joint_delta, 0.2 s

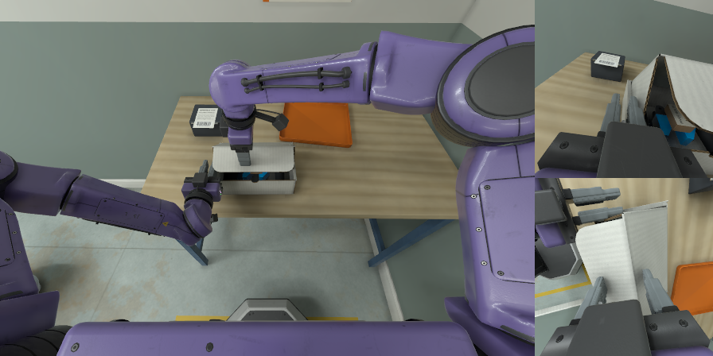R joints 129 -1 57 82 -30 -78 -3, 510 57 184, 17 0 -99, 99 0 17, 60. L joints 107 42 37 131 -161 -101 160, 527 172 100, 99 0 -17, 0 -100 0, 15. Torso joints 696. Base. Head 0 54. Camera 122 0 602, 58 0 -81, 0 -100 0

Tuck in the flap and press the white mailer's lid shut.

R499500499500499501500499 L493497499495497498504501 B500500500
